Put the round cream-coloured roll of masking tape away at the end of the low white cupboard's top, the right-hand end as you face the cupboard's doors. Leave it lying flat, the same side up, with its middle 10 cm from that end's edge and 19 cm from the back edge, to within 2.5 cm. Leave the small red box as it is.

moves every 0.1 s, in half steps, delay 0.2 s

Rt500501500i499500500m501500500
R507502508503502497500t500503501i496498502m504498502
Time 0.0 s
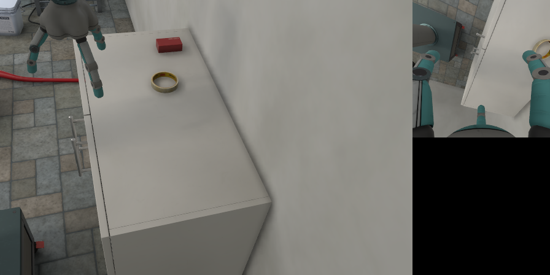C547 R437656442501600502599499516184t500394679i591553679m409553679e347550392

R520506520507506491500t500511503i486492505m514492505
R532510533510510488500t500504500i497498500m503498500
R542514544515512484500t500502499i499499498m501499498
R548518548518512480500t500499498
R548518548518514480500t500503499i499499498m501499498
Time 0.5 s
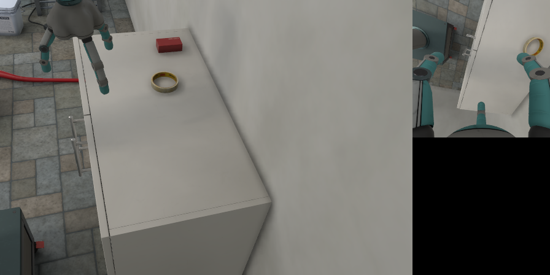C547 R442657446507600506599492511172t500402681i582548682m418548682e348551393

R546516549519514482500t500504499i498499499m502499499
R547518551521512481500t500505500i496498500m504498500
R549520550523512481500t500504500i496498500m504498500
R546520549523514483500t500504500i495497500m505497500
R546522549523514483500t500503501i498499501m502499501
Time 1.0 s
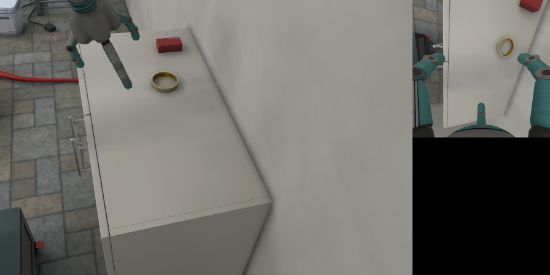C547 R457663462527594522596474494169t500406679i582547679m418547679e352554397

R546526549521512483500t500507502i489494502m511494502
R546526549524512484500t500503500i495497500m505497500
R546528547526512484500t500508499i492496499m508496499
R545534545524512484500t500507499i495497499m505497499
R544536543524510484500t500508499i497498499m503498499
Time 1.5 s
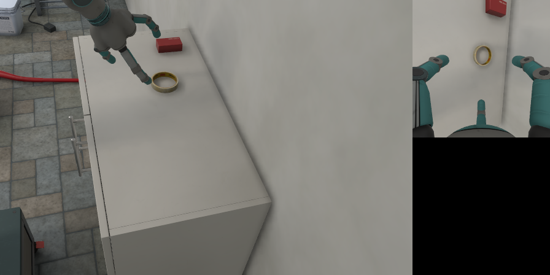C547 R470669476543583537590464476149t500413680i572542680m428542680e358558403

R541540540525510486500t500507500i497498500m503498500
R537542535525510486500t500507500i495497500m505497500
R529536525519508488500t500507500e524542519
R518528514514506492500t500506500i496498500m504498500e510546505
R511518511510504494500t500499500i496498500m504498500e498548494
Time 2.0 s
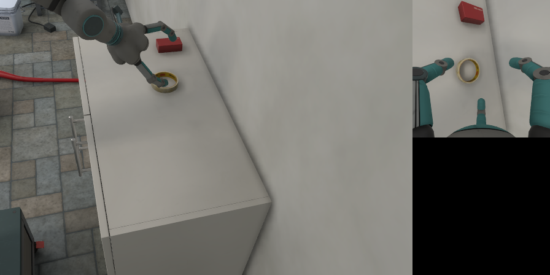C547 R482680487556568548583461459131t500425679i566538679m434538679e366568410

R504512505t500499500i496498500m504498500e498534494
Rt500501500i497498500m503498500e500514496
R500500500t500503500
Rt500501500i498498500m502498500
R500502500t500502500i499499500m501499500
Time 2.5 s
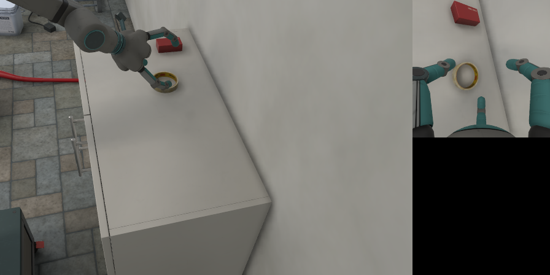C547 R484683489559563551580461455121t500428679i561535679m439535679e366577411

R506512504t500503500i497498500m503498500
R511524511
R514532514t500505500i496498500m504498500
R516532515502500499500t500502500
R516532513t500506499i493496499m507496499
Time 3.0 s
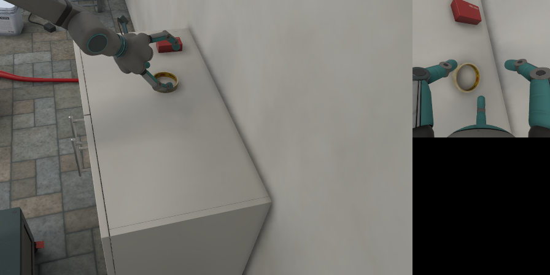C547 R486687491559563551580461455114t500432679i558533679m442533679e368579412

R511528511t500505500i496498500m504498500
R507522508t500505500i497498500m503498500
R506516504i497498500m503498500
R503508501t500505499i492495499m508495499
R499504498t500509499i488493498m512493498
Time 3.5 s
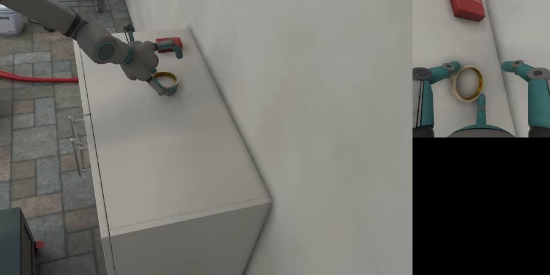C547 R489695494559563551580461455101t500439679i552530679m448530679e372586416

R497504499t500510499i488493498m512493498
Rt500511499i491495499m511491498
Ri495497499
Ri497498499m509489497
Rt500509498m509488497
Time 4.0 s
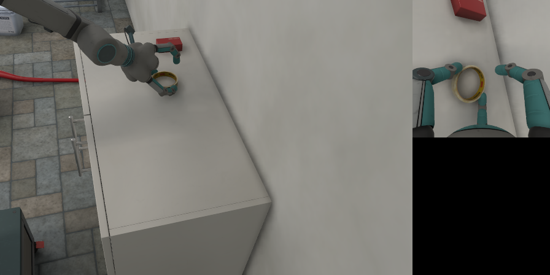C547 R489695494559563551580461455083t500444679i538522677m455530678e373586416

hold
hold
R502486499
R501472497
R503456490m507488498
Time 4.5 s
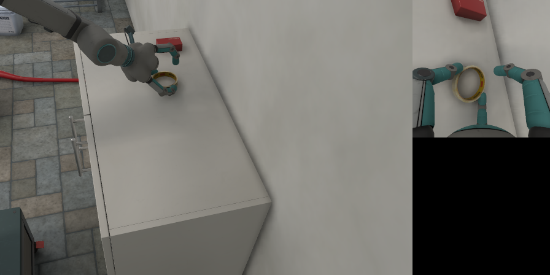C547 R489695494559563551580461455080t500445678i536521676m456529678e373586416

R504452483500502500500
R506458481
R505470479500502500500
R503484486500502500500
hold
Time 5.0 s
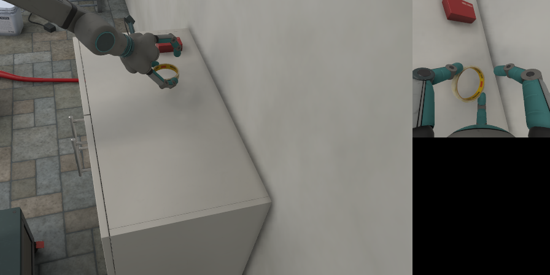C547 R490685491560562550580461454080t500445678i536520676m455528678e370581413

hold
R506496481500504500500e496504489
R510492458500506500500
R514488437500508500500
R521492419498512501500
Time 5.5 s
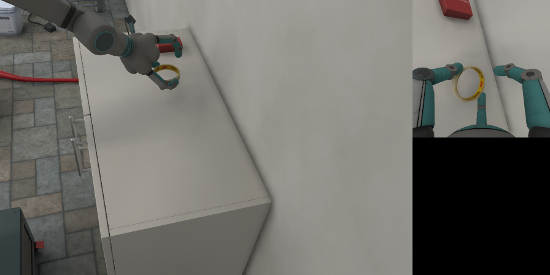C547 R491683486561562549578461452080t500445678i536520676m455528678e369580411

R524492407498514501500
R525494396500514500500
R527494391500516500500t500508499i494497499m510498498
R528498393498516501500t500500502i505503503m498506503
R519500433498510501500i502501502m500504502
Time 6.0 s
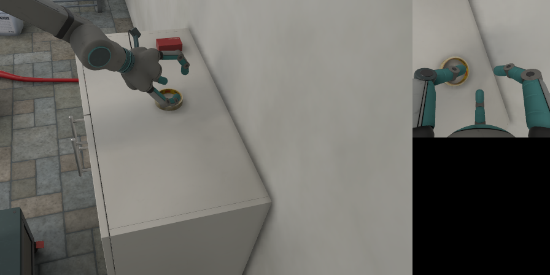C547 R497681462566563541572461443067t500453677i536520676m462517676e368575403

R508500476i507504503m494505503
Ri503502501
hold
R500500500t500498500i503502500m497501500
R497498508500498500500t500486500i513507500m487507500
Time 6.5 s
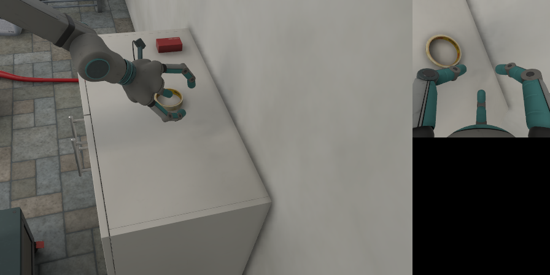C547 R500681450568563537569461439073t500453679i540523679m460523679e369574398

R491496516t500478500i519511500m480511500
R486496525500496500500
R481498533500494500500
R476502539500492500500
R476504543500492500500i502501500
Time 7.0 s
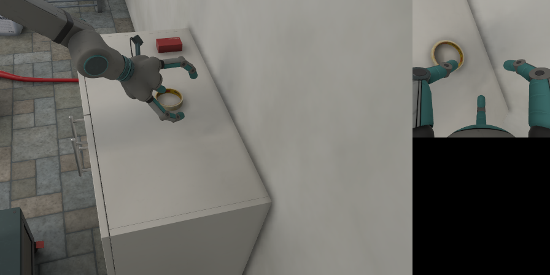C547 R498680455567563539571461441115t500432679i558533679m442534679e368574399

R477506541500494500500i501501500
R478506538500494500500
R479506536500494500500
R484506530500494500500
R488506524
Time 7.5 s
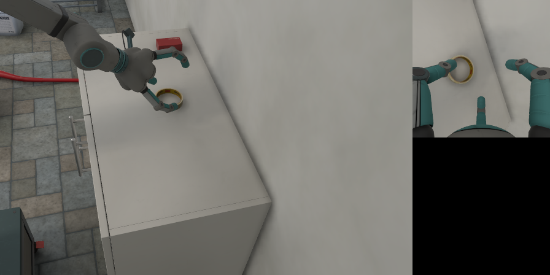C547 R492681465565563543574461446119t500431679i560535679m440535679e366574402

R491508516
R495506508500498500500
hold
hold
hold
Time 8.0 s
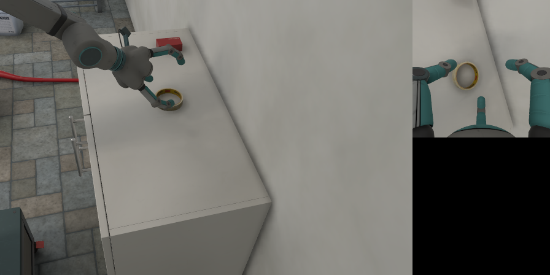C547 R489683470564563544576461448119t500431679i560535679m440535679e366574404

R507512506t500501500m501500500
R512526510t500505500i496498500m504498500
R515536511
R518536513t500505500i496497500m504498500
R514534510t500504500i496497500m504498500
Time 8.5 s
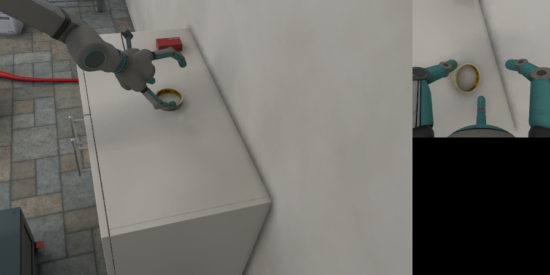C547 R491687471563563545576461448115t500433679i558534679m442534679e368577405

R512528508
R509520507t500506500i492496499m508495499
R506516504i496498500m504497500
R503508501t500501500i499500500m500499500
R499506498t500503500i496498500m504497500
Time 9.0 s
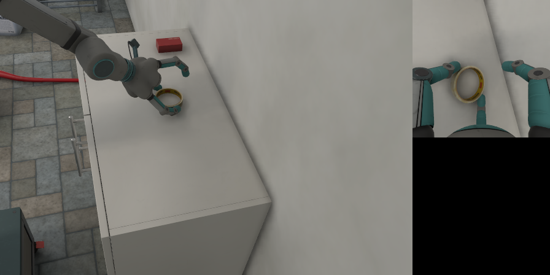C547 R494695474563563545576461448099t500440679i551529678m449530679e373583409

Rt500506499i491495499m509494498
Rt500509499i488493498m513492498
Rt500508499i492495499m510493498
R499502498500500500500t500510499i494496499m510491498
Rt500510498i496498499m509489497
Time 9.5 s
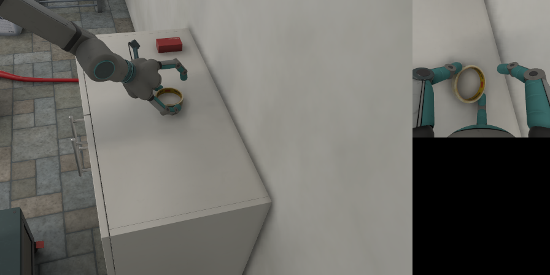C547 R494696474563563545576461448087t500443679i541524677m453530679e373584409

Rt500510498i497498499
hold
hold
R501488497m508489498
R500472496
R503456492500502500500
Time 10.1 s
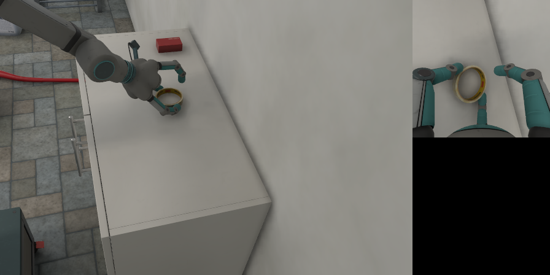C547 R494696474563563545576461448080t500446678i536521676m455529678e373584409

R505452485
R507458480500502500500
R507470478500504500500m507488498
R503482486
hold
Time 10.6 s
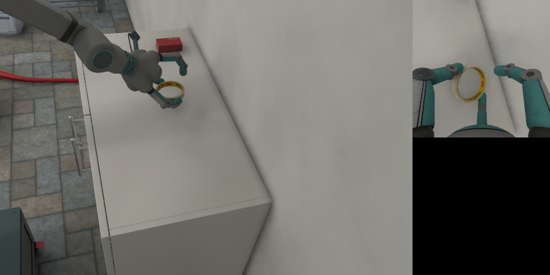C547 R495686471564563544575461446080t500446678i536521676m455529678e370578406

hold
hold
R504496483500502500500
R509494462500506500500
R515492443500508500500
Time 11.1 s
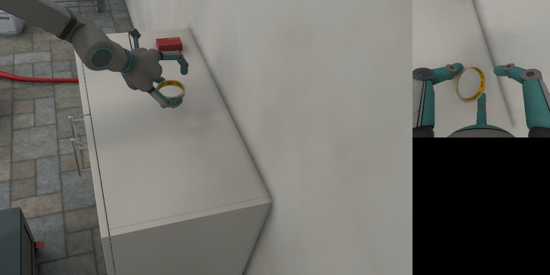C547 R496684469565563543574461446080t500446678i536521676m454528678e370577405

R518492429500510500500
R521492415500512500500
R523494403498514501500
R525496398498516501500
R525498398500516500500
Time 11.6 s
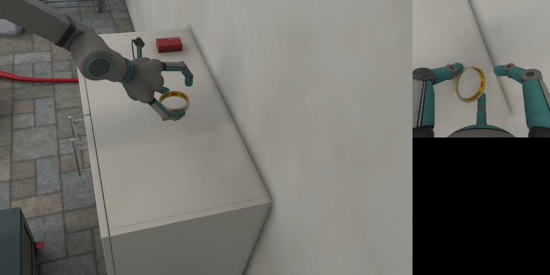C547 R500682452568563538570461440080t500446678i536521676m454528678e369575399

R525500398500516500500
R525504396500516500500
R525508396500516500500
R524510399500516500500
R523516408498514501500
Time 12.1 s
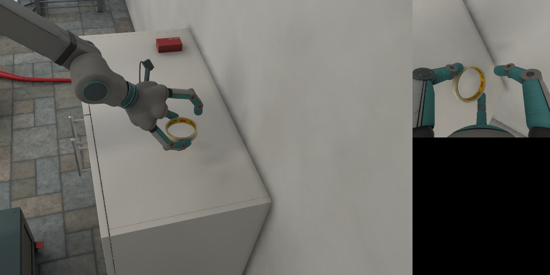C547 R507682425572563527560461430080t500446678i536521676m454528678e371573392

R520522417498512501500
R517528433500510500500
R512534448500508500500
R506536466500506500500m507488498
R504534481
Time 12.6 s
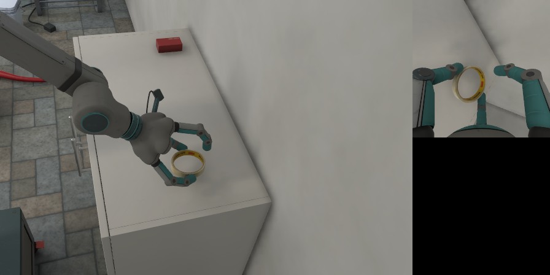C547 R513687402575564518552461423080t500446678i536521676m454528678e375576386

R503528490
R502518495
R500508500500502500500
hold
hold
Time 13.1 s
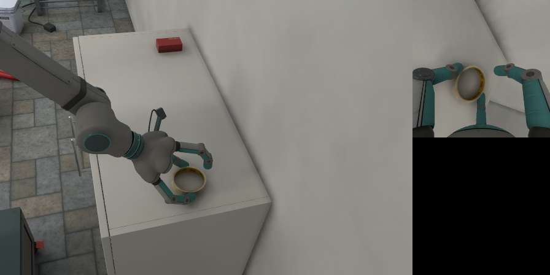C547 R514696397575564516550462422081t500446678i536521676m453527679e380580386

hold
Rt500506499m507492498
R500498500t500502500m502497500
R500496500t500499500i501501500m499500500
R500496500t500497500i503502500m497501500
R500496500t500495500i505503501m496502500
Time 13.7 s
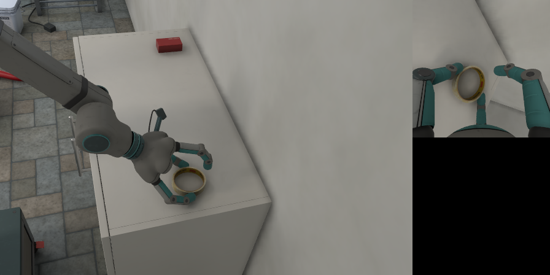C547 R514696397575564516549462422081t500445679i536521676m453527679e380580386

R499492498t500483500i521512502m486508500
R493478498t500482500i522513502m485509500
R484460498t500490500m490506500
R470442494t500499500i509505500m497502499
R453430490
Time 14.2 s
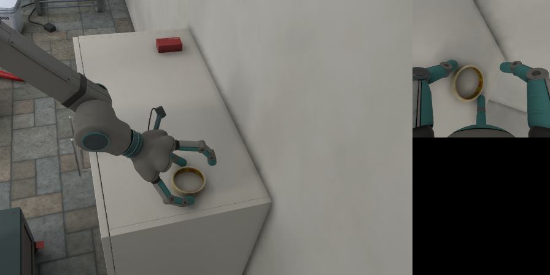C547 R513693397575564516549462422114t500429679i553531679m440534679e378579386

R437428487
R430432486
R435444486
R446458488
R469478492
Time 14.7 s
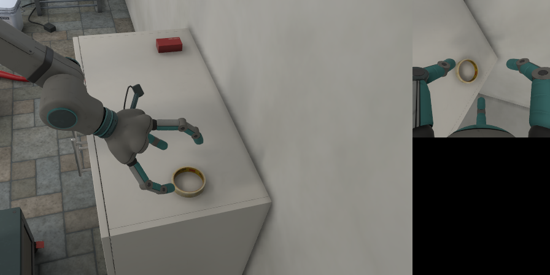C547 R499675394576563516549461422124t500428679i562535679m437536678e361566382

R490494497
hold
R500500500
hold
hold
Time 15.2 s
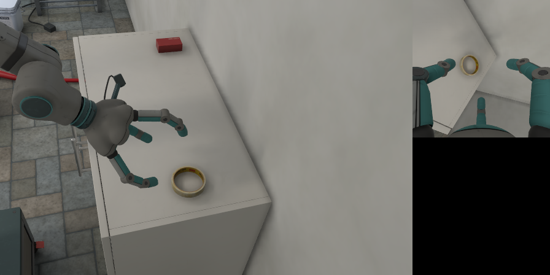C547 R492670392575564516549462422124t500428679i562535679m437536678e352561380

hold
hold
hold
hold
hold
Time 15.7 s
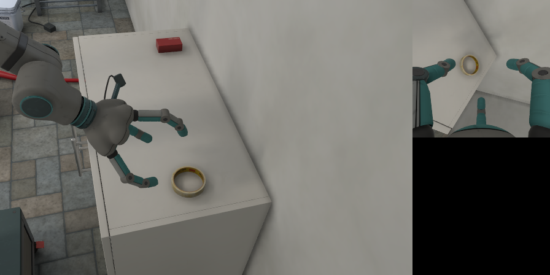C547 R492670392575564516549462422124t500428679i562535679m437536678e352561380

done
